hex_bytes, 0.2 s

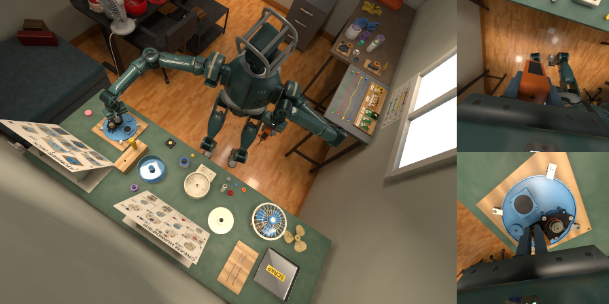R -412 1187 662, 0 100 1, -79 0 -61, 8. L 380 951 541, 1 100 0, -85 1 52, 42. Base. Camera 1273, 17 91 39, 98 -18 0

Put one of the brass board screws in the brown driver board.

802803835800800800F2D800800800800800800B5C800800800
